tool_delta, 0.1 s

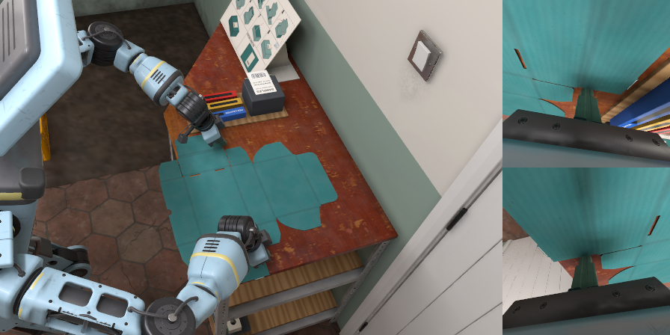R 123 1105 548, 43 89 16, -33 -1 94, 0. L -12 1105 944, 44 88 16, -33 0 94, 0. Base. Camera 1120, 6 79 61, 100 -8 0

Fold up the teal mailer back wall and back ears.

R528500487500501500500 L532500488500502500500 B500500500
